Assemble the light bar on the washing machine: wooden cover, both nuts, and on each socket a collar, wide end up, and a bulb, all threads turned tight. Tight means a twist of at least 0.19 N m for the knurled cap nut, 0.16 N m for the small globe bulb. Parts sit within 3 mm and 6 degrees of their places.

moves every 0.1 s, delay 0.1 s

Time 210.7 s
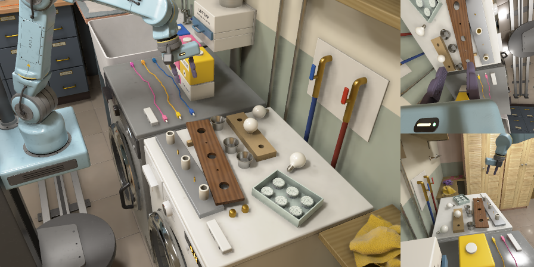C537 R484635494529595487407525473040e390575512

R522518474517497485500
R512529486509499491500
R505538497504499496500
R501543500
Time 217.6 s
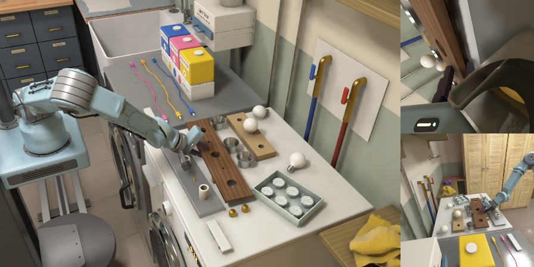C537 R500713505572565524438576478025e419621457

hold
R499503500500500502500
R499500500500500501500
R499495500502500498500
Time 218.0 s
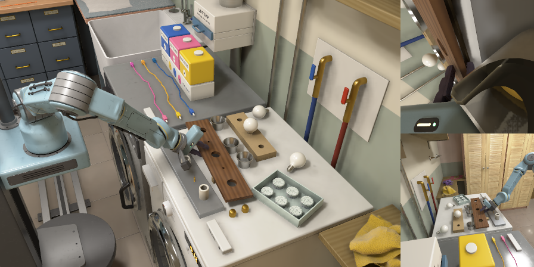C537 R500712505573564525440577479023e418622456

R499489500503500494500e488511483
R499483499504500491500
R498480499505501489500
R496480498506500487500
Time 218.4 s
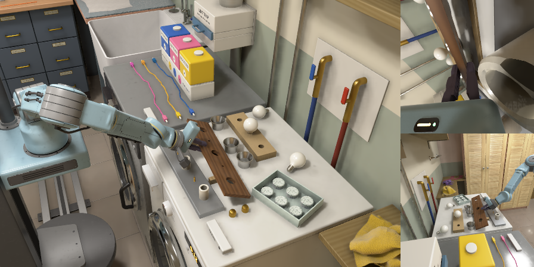C537 R500705505581552528451585482011e413626449

R493479496506500485500
R487479493506499484500
R483481491507498483500e464546465
R479486488507498483500e460554466
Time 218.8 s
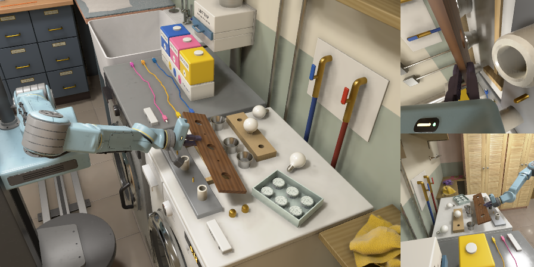C537 R495697503589531532471595490010e404638437

R476491487506498484500e459555472
R473498486504497487500e455553477
R470505484503497490500e452549482
R470508484503497492500
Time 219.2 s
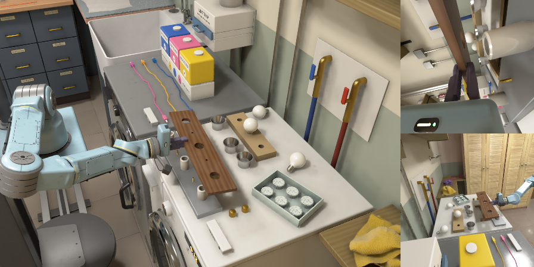C537 R485695496592509538492600497010e386660424

R474508486503498493500
R483506491502498496500
R491503496501499498500
R497501499
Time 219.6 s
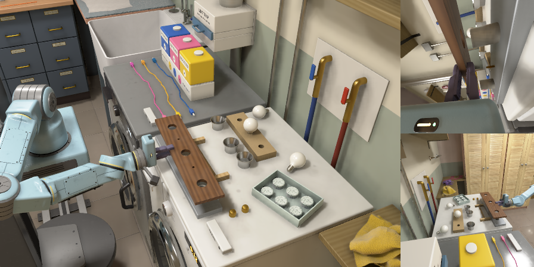C537 R475698491591501541499600500010e368677420

R499500499500500499500
hold
hold
R500501500499499499500
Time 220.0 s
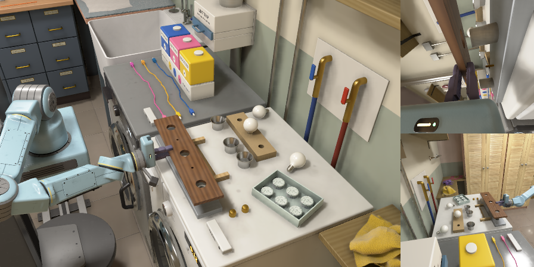C537 R475698491591500541500600500010e367678420

R500503500
R499505500499498500500
R499507501499497500500
R500505500
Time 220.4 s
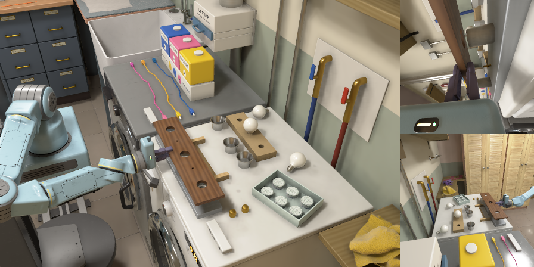C537 R474700491590501543500600499010e366680420

R500504500
R500505500
R500508500
R500509500499500501500
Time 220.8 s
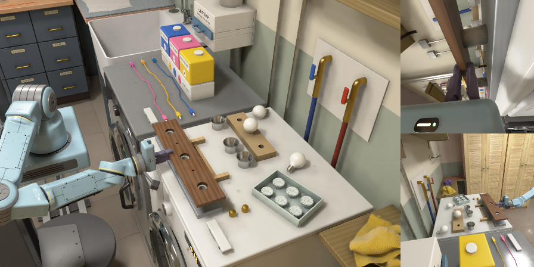C537 R474703491590501544500600499010e365683420

R500509500498500502500
R500509500498500503500
R500509500499500503500e502496499
R500506500499500502500e502498500
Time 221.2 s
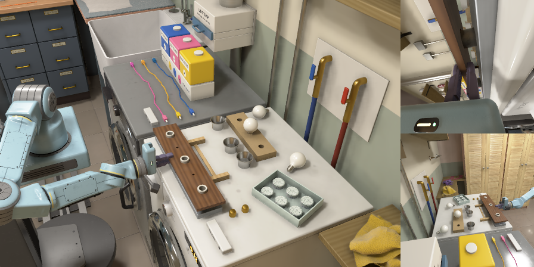C537 R474707491590505544496600497010e366682420

R500506500e503497500
R500506500498500502500e502494499
Re503492499
hold
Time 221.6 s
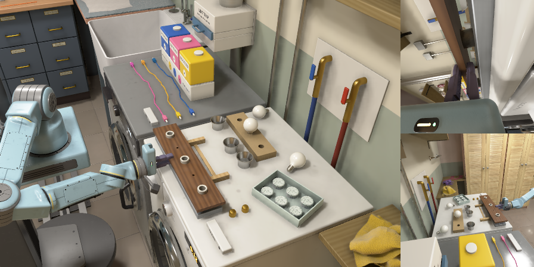C537 R474707491590504544497600497010e366683421

hold
R500504501499500502500
R500503501499500501500
R499501501500500500500
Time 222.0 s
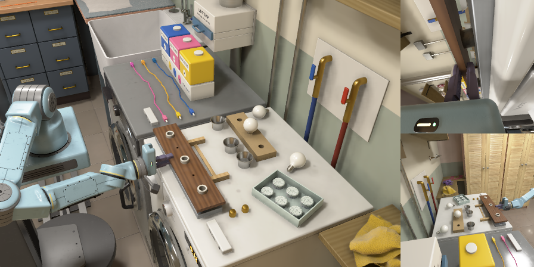C537 R474708491590504544496600497010e366683421

R499495500500500497500
R499498500500500499500
R500501500499500502500
R500503500498500503500
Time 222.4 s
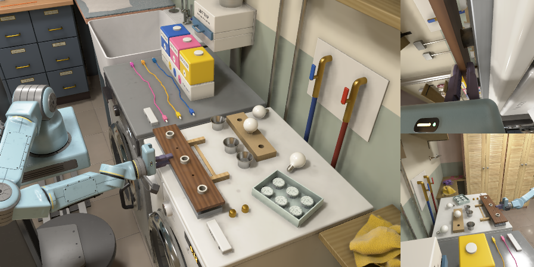C537 R474708491590505544496600497010e366683420

R500503500498500503500
R500502500
R500500501499500500500
hold
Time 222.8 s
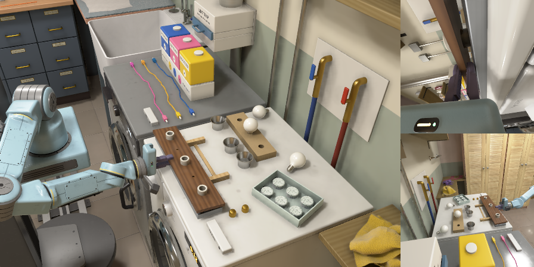C537 R474709491589509544492600494010e368678420

hold
hold
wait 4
R500500501500500500519
hold
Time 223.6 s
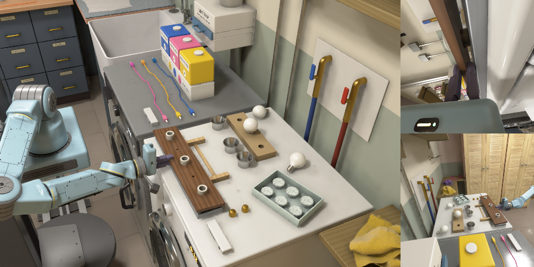C537 R474709491589510544492600494010e369677420

hold
hold
hold
hold
R500499500499500502500e502493500
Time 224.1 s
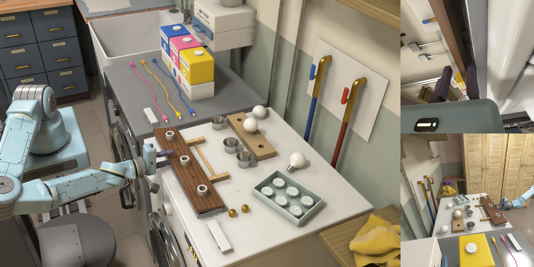C537 R474709491589510544492600494029e369677420

R500500500498500506500
R500500500495500511500e515454502
R500500499492500515500
R499501500491500518500
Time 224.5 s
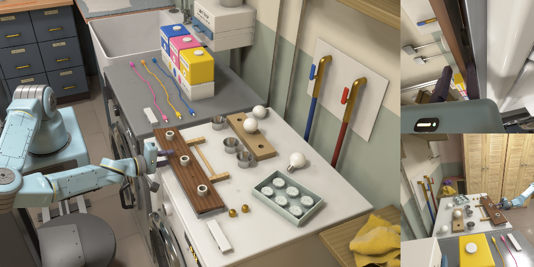C537 R474709491588519543484598490029e372667420

R499501500491501520500
R499501500490501521500
R498500499490500521500e528430538
R497500499489500522500
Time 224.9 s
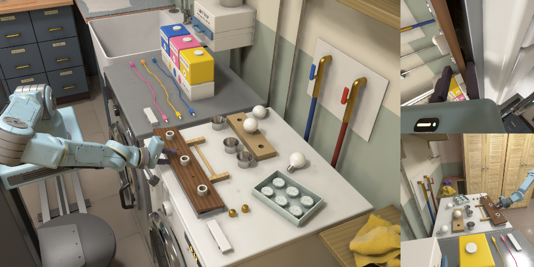C537 R474709491579549538457587477029e385633431

R497499498490500521500
R497501499493500514500
R497503498497500506500
R497506497
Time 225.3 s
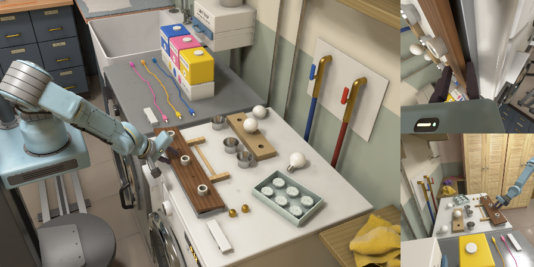C537 R472709491562573529435569467029e395610449

R496507498
R494505498
R492501497
R492499497
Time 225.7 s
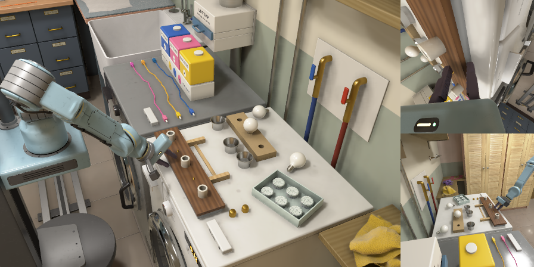C537 R471712490561574529434567467029e396611448

R493499497
hold
R499500499
hold
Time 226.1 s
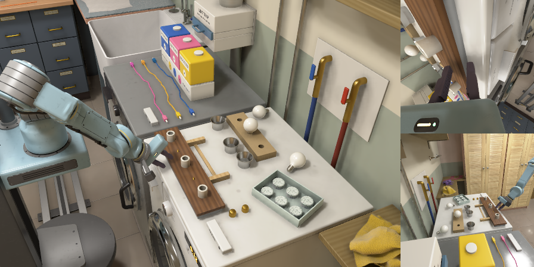C537 R468711489561574529434568466029e393610447

hold
R500496500
R500490500
R499480500
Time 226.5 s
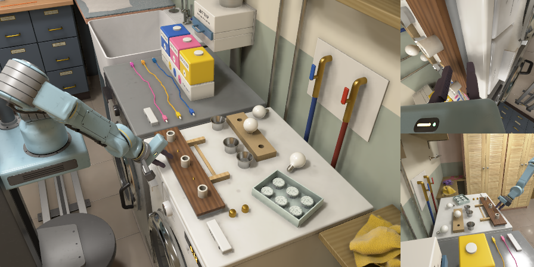C537 R468710488561574529434568466029e393610447

R498474499
R498478499
R499486500
R500494500
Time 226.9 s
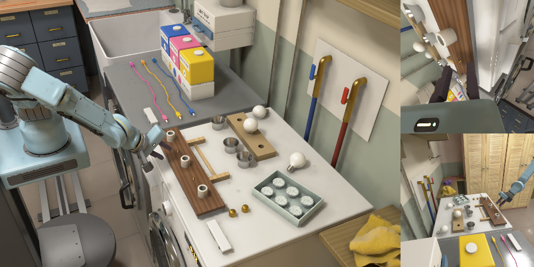C537 R467701488561574529434567466029e387603451

hold
hold
hold
B500496500
B500487500
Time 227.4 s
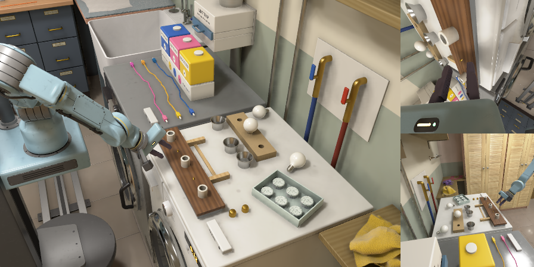C537 R467700488561574529434567466029e386602451

B499473499
B499460499
B499450499
B499443499
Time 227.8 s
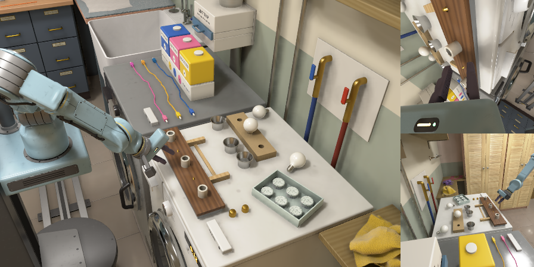C537 R471700479561574529434568467029e390602442

B499440499
B499441499
B499446499
B499455499
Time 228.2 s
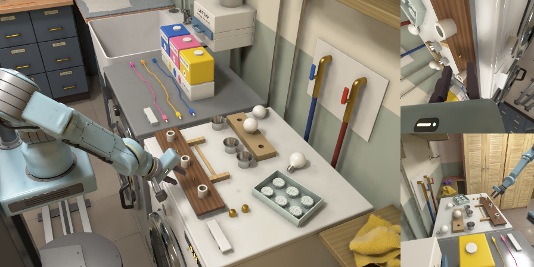C537 R481700455561574529434568467029e399602419

B500466499
B500479500
hold
hold
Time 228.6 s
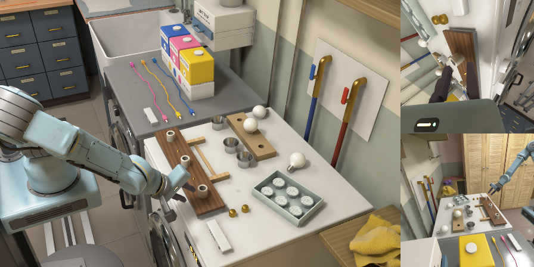C537 R488700440561574529434567467029e406602404

hold
hold
hold
hold
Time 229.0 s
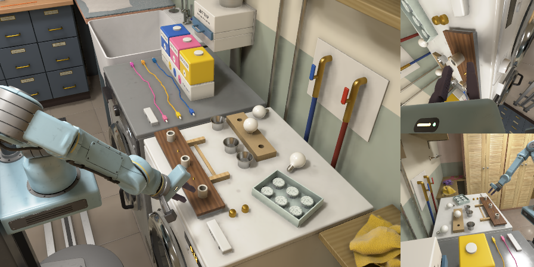C537 R487700441561574529434568467029e406602404

R503500500500501502503
R507501500500502504500
R516504501500505510500
R524506502500508515500
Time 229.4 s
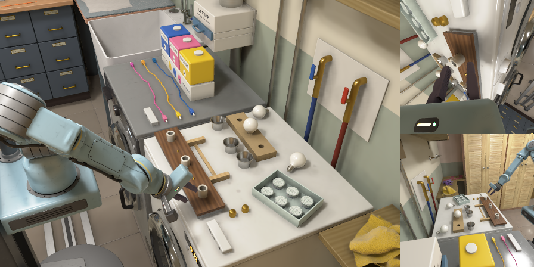C537 R489700441560575528432566468032e408601406

R529506503499509517500
R529505502499510516500
R528504502498510516500e538497539
R528504502498510516500e537504534
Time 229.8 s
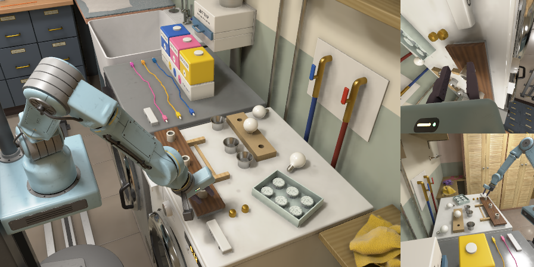C537 R500703442544587521415548478032e426596424

R532506502496512518500e540511534
R537507503495513520500
R539507503494514520500
R538507503493514519500
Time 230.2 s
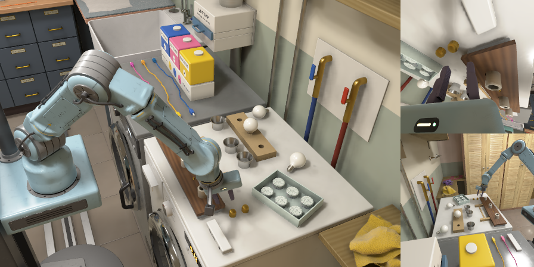C537 R514705443522597511403523492032e443601438

R532506503494512515500
R519504502496508509500
R508502500498504504500
hold
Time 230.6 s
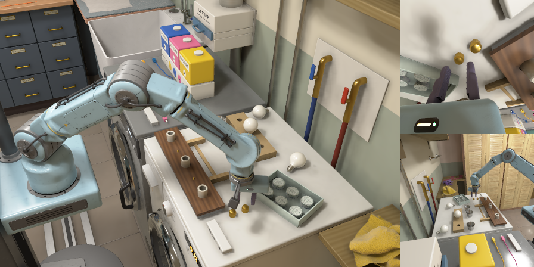C537 R527707444501600501400501509032e458613450

hold
hold
hold
R500501500
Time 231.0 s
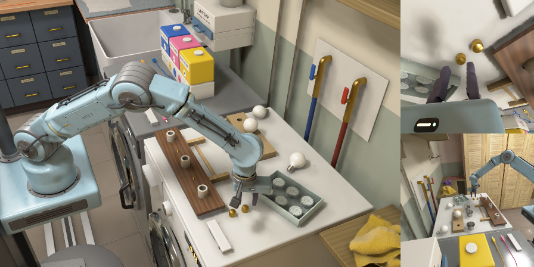C537 R528707444500600500400500510032e459614450

R500503500
R501509500
R501514500
R501515500
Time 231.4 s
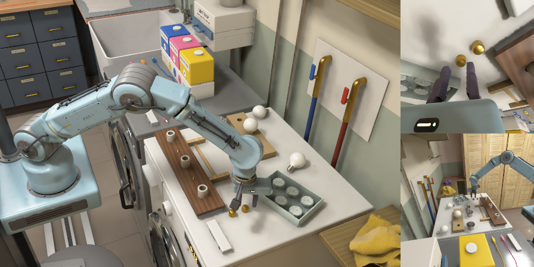C537 R528710444500600500400500510032e460615450

R501514501500499500500
R501510500
R501506500500500500479
hold
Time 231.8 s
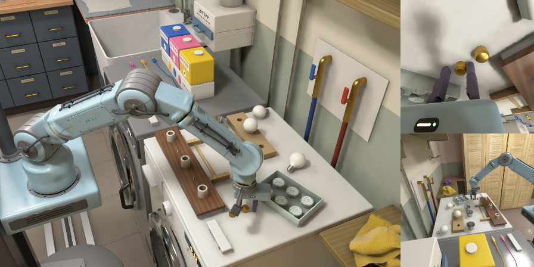C537 R529715444500600500400500509032e462618450

hold
hold
hold
hold
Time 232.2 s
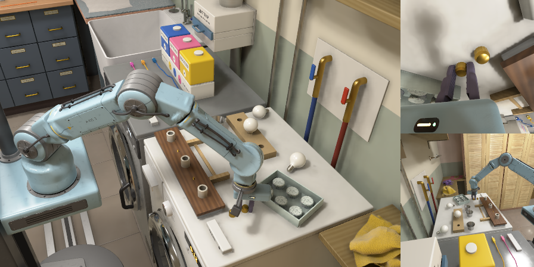C537 R529715444500600500400500509021e462618450

R500499500
R500496500
R500491500
R500481500
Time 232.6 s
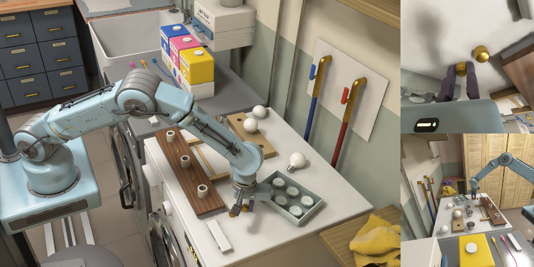C537 R529714444500600500400500509020e462618450

R499471501
R496465503500496500500
R492468508500491500500
R482479519500480500500
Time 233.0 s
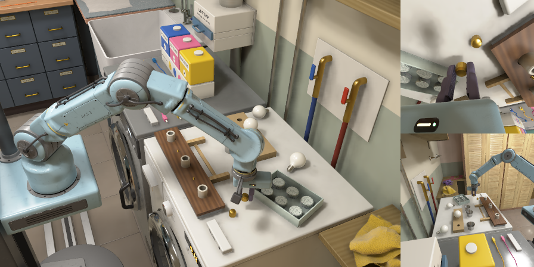C537 R527702445500600500400500505020e458612451

R472490529500470500500
R465496537500462500500
R463498541500458500500
R463500542501458501500
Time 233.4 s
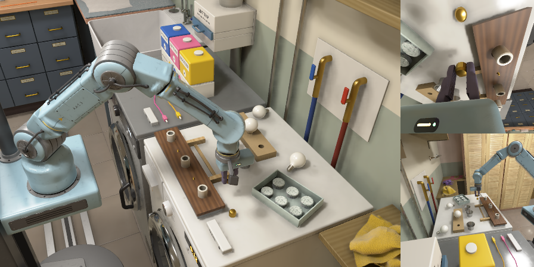C537 R515698458500600500409500459020e449601453

R462500543501457501500
R463500542500458500500
R464500543500458500500
R464500544501457500500
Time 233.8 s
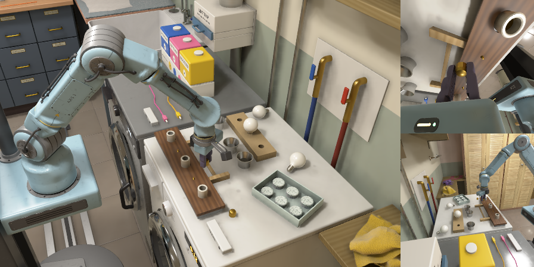C537 R498698477500600499451500413020e442593456

R464500544501458501500
R466500542500460501500
R470501538500464500500
R480503527501476500500
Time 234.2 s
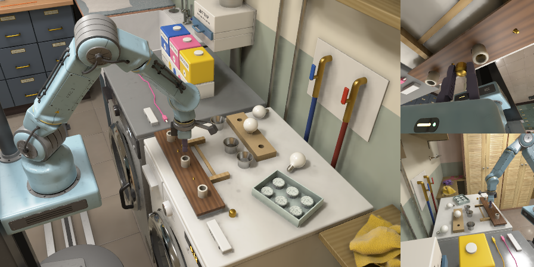C537 R483698495500600499512499401020e438589461

R489505515501487501500
R496508506500494501500
R498509502
R499506500
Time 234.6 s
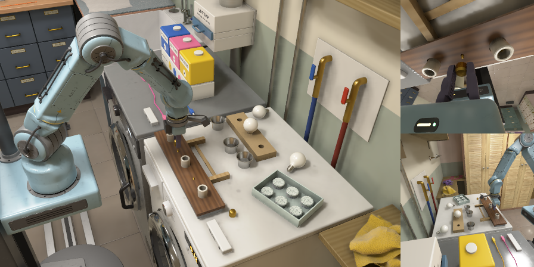C537 R479701501500600500530500405020e438589464

hold
hold
hold
R501504500
R502508500
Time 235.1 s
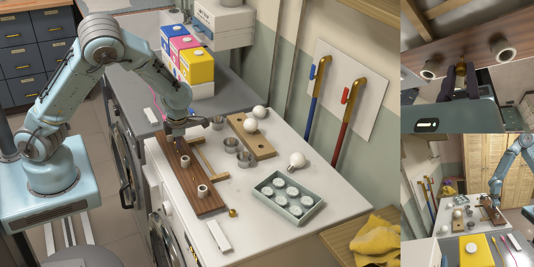C537 R478702501500600500530500405020e439590464

R502511500
R501512499
R500511499
R500507500
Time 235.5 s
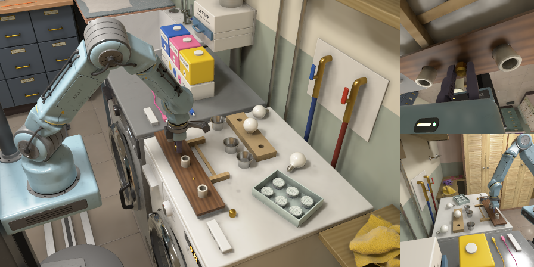C537 R479707501500600500530500405020e442592465

R500503500
hold
hold
R499502500500509500500
R498501499500520500500
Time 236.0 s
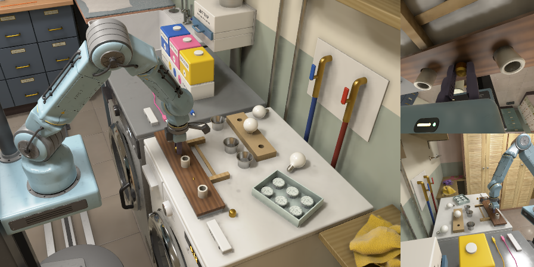C537 R479707501500600500530500405020e443593465

R497501499500535500500
R495501499500549500500
R495501500500556500500
R495501501499558500500
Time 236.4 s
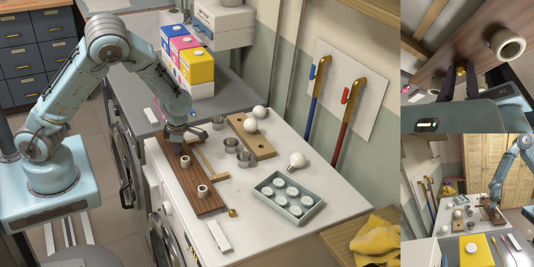C537 R478707500500600500482500402020e441591469

R495501502499558500500
R495501503499559500500
R496501504499559500500
R497501504499558501500
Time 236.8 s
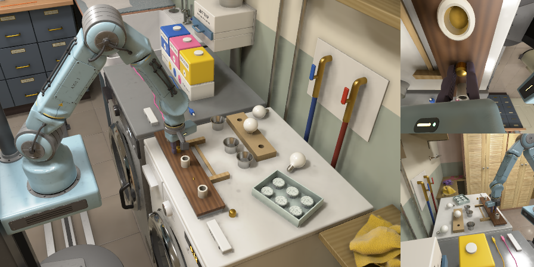C537 R476707501500600501414501450020e438588478

R498501504499558501500
R499501505499559500500
R501501505499558500500
R502501505499558501500
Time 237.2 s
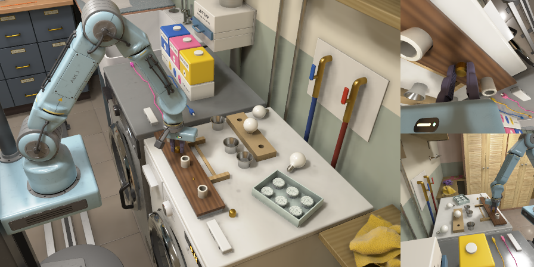C537 R475707504501600500405500533020e435588487

R503501504499559501500
R504501503500558500500
R504501502500558500500
R505501501499558500500
